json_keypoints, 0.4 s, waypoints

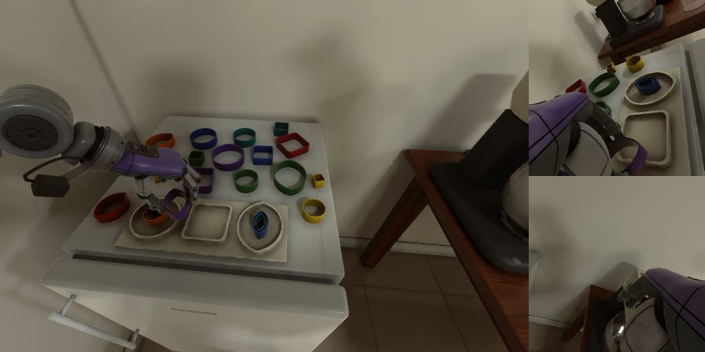R 468 -201 426, 0 0 -100, 100 0 0, 96, tips 15 -12 123, 21 106 124, 4 106 125, -13 107 122. L 341 302 74, 0 1 -100, -81 58 0, 36, tips 16 -20 125, 24 -71 126, 6 -72 125, -10 -43 56. Base. Head 26 45. Camera 177 36 403, 64 31 -70, 44 -90 0
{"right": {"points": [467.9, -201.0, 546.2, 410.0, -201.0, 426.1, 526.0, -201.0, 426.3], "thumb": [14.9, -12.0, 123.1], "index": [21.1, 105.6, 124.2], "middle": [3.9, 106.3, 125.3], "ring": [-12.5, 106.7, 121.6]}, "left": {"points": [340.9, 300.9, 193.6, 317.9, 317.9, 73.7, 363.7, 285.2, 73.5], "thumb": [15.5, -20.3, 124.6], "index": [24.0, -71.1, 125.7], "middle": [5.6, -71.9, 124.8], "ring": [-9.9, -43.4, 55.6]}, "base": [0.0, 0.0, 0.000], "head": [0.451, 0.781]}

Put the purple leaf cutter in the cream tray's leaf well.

{"right": {"points": [468.6, -201.4, 544.8, 410.7, -201.4, 424.7, 526.7, -201.4, 424.8]}, "left": {"points": [379.6, 197.8, 193.6, 367.1, 214.8, 73.7, 392.3, 181.5, 73.6], "thumb": [14.5, -29.3, 122.6], "index": [23.1, -67.7, 124.5], "middle": [6.5, -67.8, 124.3], "ring": [-9.9, -42.5, 55.6]}, "base": [-0.1, 0.2, 0.000], "head": [0.453, 0.781]}
